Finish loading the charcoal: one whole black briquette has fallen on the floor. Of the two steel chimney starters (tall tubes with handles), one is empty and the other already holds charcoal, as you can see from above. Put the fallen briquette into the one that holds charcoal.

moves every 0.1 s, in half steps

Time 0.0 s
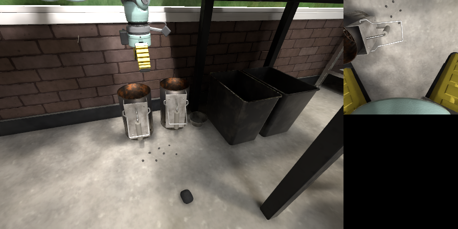C536 R479544387501600500531499405087e455490353

hold
R508504493499506498500
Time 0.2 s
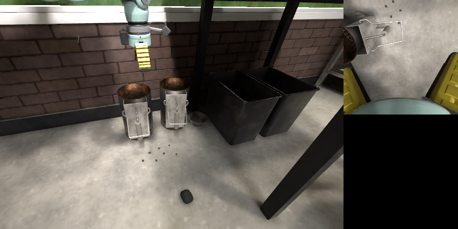C536 R479544387501600500531499405087e455490353

R518512484497514497500e498510499
R526518475497522497500e496518501
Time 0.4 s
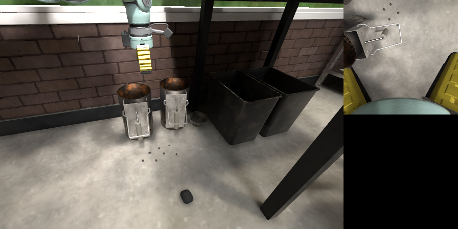C536 R482546384502600498525498403087e455490353

R529520472496528495500e496518501
R531518472496532493500
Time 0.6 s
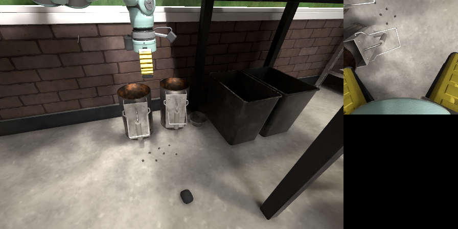C536 R485548382503600497514497401087e455492353

R533520469495536491500
R531518472495538489500
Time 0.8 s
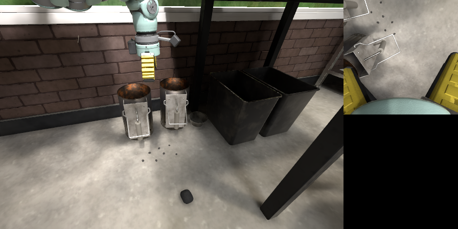C536 R488550378506600495501495400087e455494353

R529518472495538489500
R528516475497538489500
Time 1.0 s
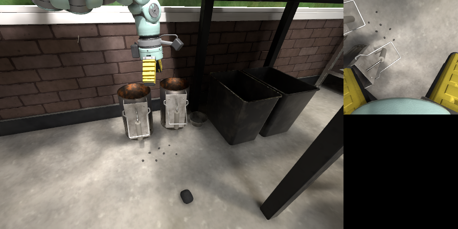C536 R491552376508599492487493401087e455495353

R527516477497538489500
R527516477497538489500
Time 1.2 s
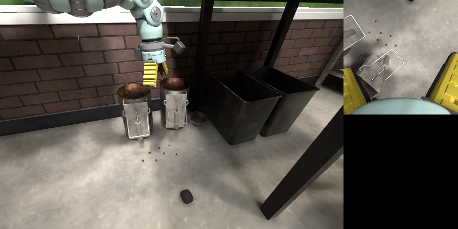C536 R494554373511599490473493404087e455496354

R526516475498538488500
R526514475498538488500
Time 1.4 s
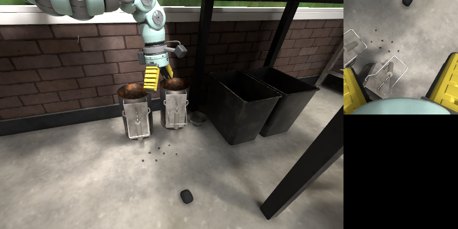C536 R497555371514598488460494409087e456498354

R524514476498538488500
R527514477500538487500
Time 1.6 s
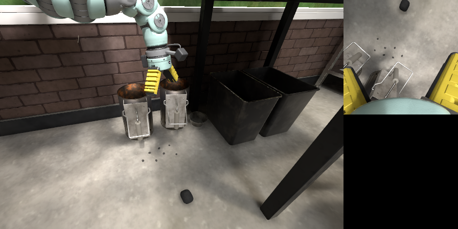C536 R499557368516598485447495415087e456499355

R527516477500538485500
R528516475500536485500
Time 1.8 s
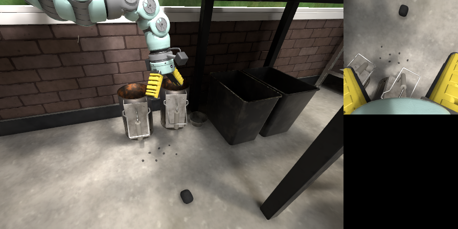C536 R502559366518597483436499423087e456501355

R528516475500536485500
R529518472502536485500
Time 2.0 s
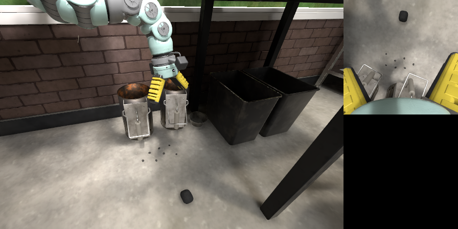C536 R505561363520596481427502432087e457502356

R533518471501536483500
R533518471502534485500
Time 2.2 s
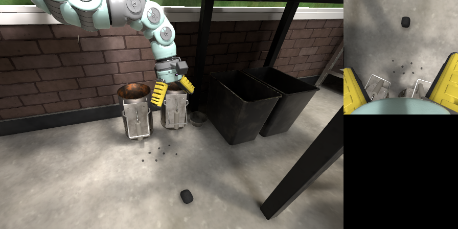C536 R508563360523595478419507442087e458504357

R531518472502530487500
R532516474503524489500
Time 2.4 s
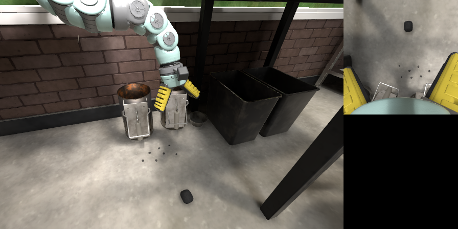C536 R512565357525594477414511451087e459505358

R528516475502516491500
R520510484500508494500
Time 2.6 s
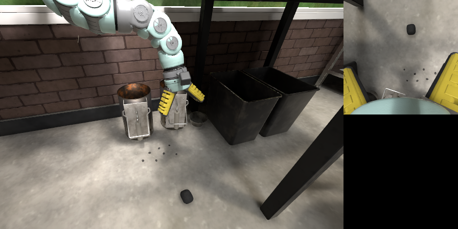C536 R515567355526594476411513455087e461506359

R508504491
hold
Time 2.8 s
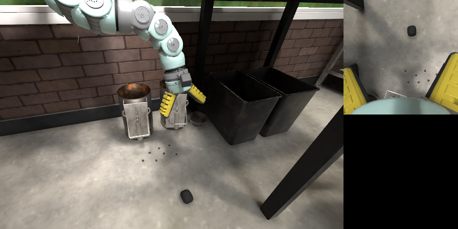C536 R515567354526593476411514456087e462506359

R500500500
hold
R500502500
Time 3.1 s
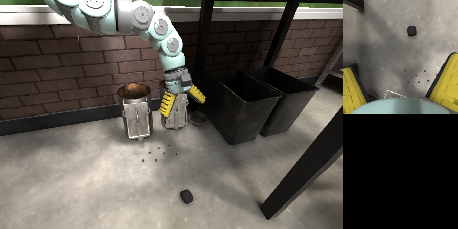C536 R515567354527593476411514456087e462506359

R500508500e503502495
R500514500e503510495
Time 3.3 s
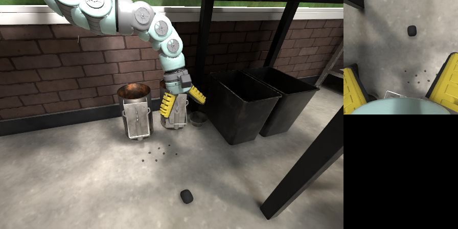C536 R515568354527593476411514456087e462506359

R500522500e501522498
R500530500e499530498
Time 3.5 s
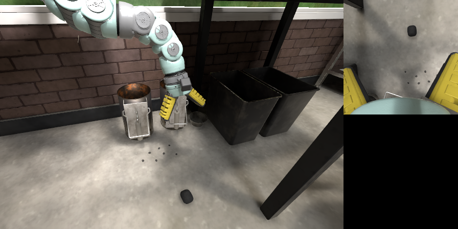C536 R515570354527593476411514456087e462508358

R500538500e499538498
R499542498e500544500
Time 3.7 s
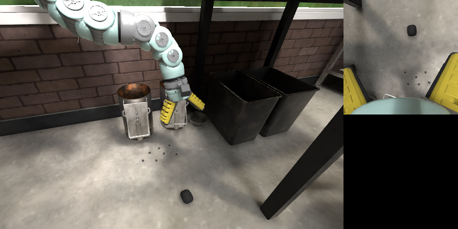C536 R515573354527593476411514456087e462512358

R499548498e501546502
R500554500e501548504
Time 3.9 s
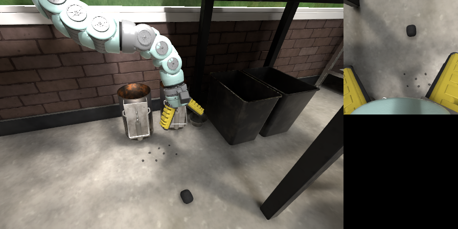C536 R515580354527593476411514456087e462517358

R501554502e501548504
R498548501e501546502
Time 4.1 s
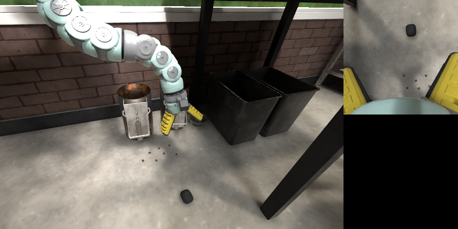C536 R515585354527593476411514456087e462522359

R498540501e499542498
R500542500e500544500
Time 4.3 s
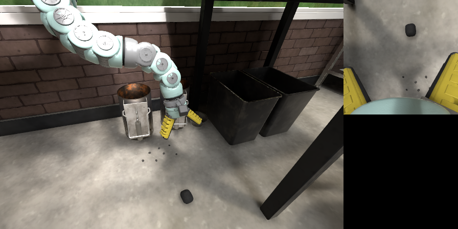C536 R515590354527593476411514456087e462526359

R500542500e500544500
R500544500e500544500
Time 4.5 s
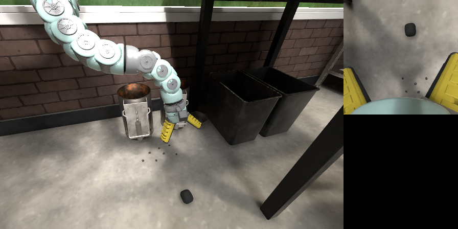C536 R515594354527593476411514456087e462531359

R500544500e500544500
R500544500e500544500
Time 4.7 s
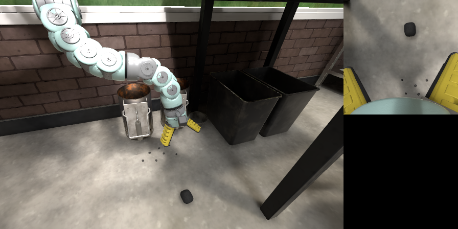C536 R515599354527593476411514456087e462535359

R500540500e500542500
R500540500e500542500
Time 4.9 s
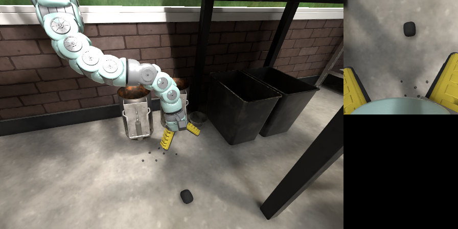C536 R515603354527593476411514456087e462540359

R500544500e500542500
R500544500e500542500
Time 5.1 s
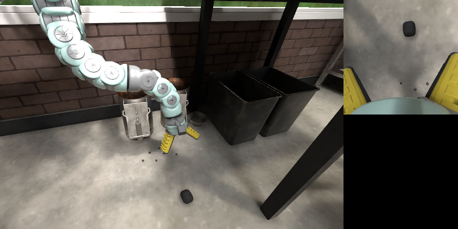C536 R515608354527593476411514456087e462544359

R500542500e500542500
R500540500e500542500
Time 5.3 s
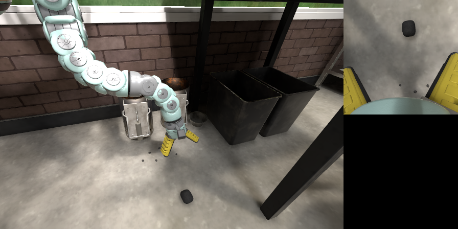C536 R515612354527593476411514456087e462548359

R500542500e500542500
R500542500e500542500
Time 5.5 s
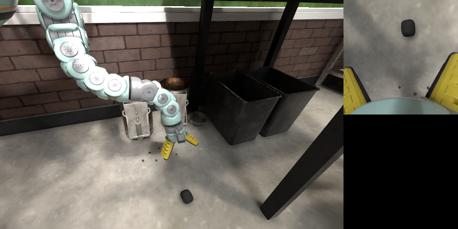C536 R515616354527593476411514456087e462553359

R500540500e500542500
R500540500e499542498
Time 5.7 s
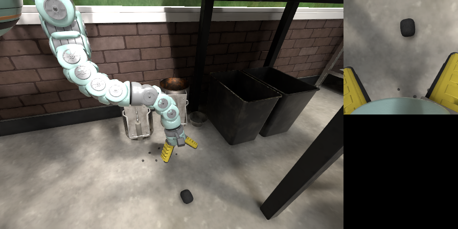C536 R515620354527593476411514456087e462557359

R500542500e500544500
R500546500e500544500
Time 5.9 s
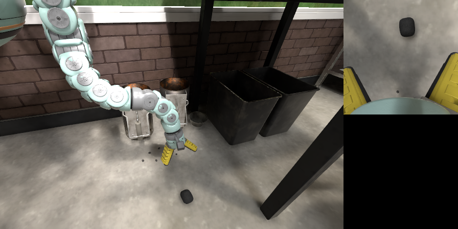C536 R515625354527593476411514456087e462562359

R500544500e500542500
R500542500e500542500
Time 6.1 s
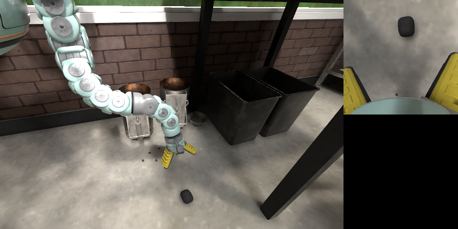C536 R515630354527593476411514456087e462566359

R500542500e500542500
R500544500e500542500
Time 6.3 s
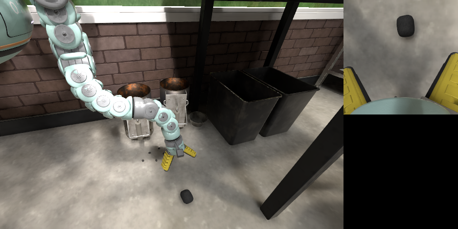C536 R515634354527593476411514456087e462570359

R500542500e500542500
R501540502e500542500
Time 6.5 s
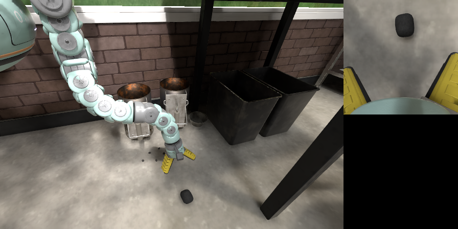C536 R515637354527593476411514456087e462575359

R500540500e499542498
R500542500e500544500
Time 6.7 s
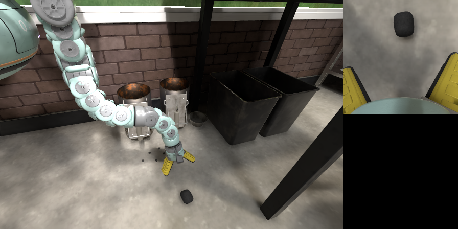C536 R515642354527593476411514456087e462579359

R500544500e500544500
R500546500e500544500
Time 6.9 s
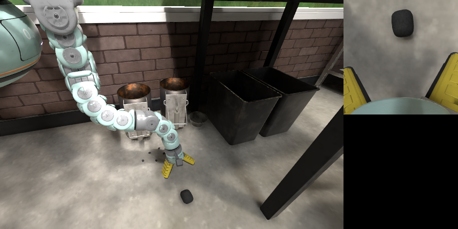C536 R515647354527593476411514456087e462584359

R500544500e500544500
R500538500e499542498
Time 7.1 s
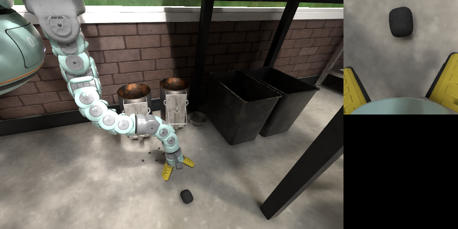C536 R515652354527593476411514456087e462588359

R500530500e498538494
R500522500e499528496
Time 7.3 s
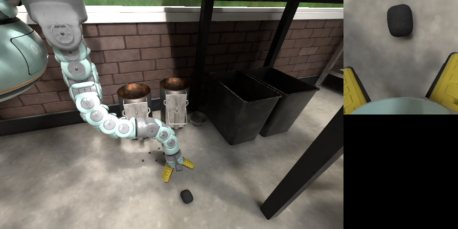C536 R515654354527593476411514456087e462592358

R499516498e499518498
hold
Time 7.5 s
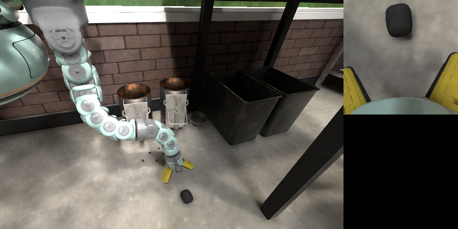C536 R515656354527593476411514456087e462594358

R500504500
hold
hold
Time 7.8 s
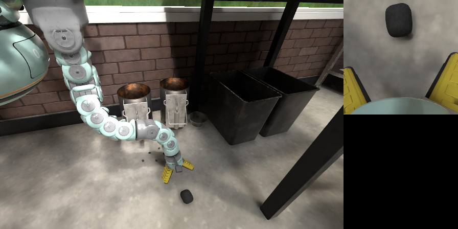C536 R515656354527593476411514456087e462594358

hold
hold
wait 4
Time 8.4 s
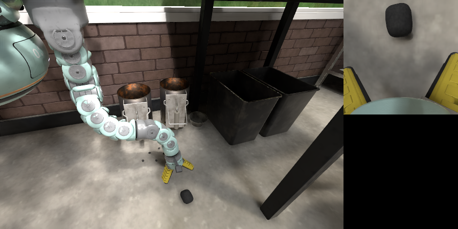C536 R515656354527593476411514456087e462594358

R512504478
R525508457501500502500
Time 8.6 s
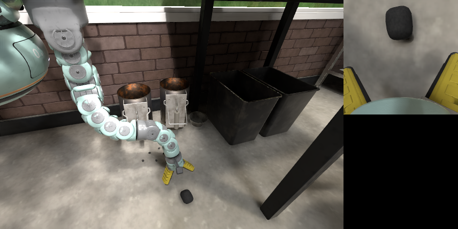C536 R516657351526593476411514456087e463594358

R532522447
R533534450e539510513
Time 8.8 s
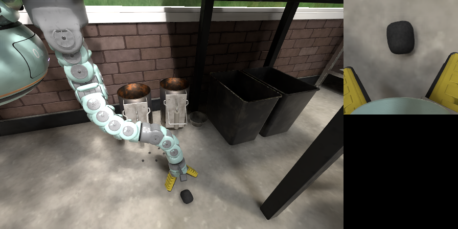C536 R520659346526594476411513456087e467594358

R525540459501500502500e539512520
R514538477
